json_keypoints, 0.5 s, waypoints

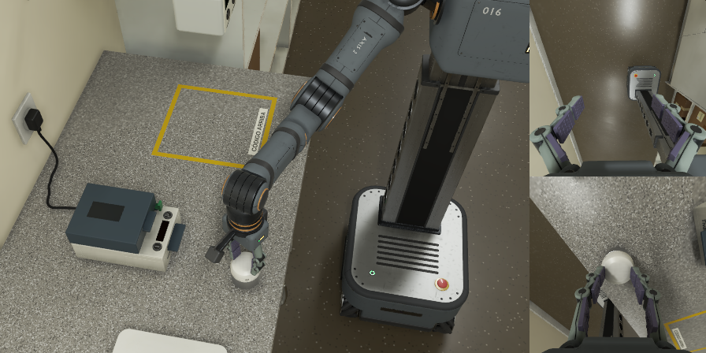R 582 -448 76, 1 -1 -100, -50 -86 1, 46. L 400 341 295, 0 0 -100, 0 -100 0, 106. Camera 1183 -308 1156, -60 -10 -79, -18 98 1
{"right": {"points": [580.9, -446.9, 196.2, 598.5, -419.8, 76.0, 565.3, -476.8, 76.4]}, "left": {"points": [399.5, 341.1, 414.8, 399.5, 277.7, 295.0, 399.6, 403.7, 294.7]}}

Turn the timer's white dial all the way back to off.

{"right": {"points": [582.1, -448.4, 201.2, 601.7, -419.6, 81.0, 561.8, -478.1, 81.4]}, "left": {"points": [402.9, 338.0, 414.5, 402.7, 275.0, 294.5, 402.8, 401.0, 294.4]}}
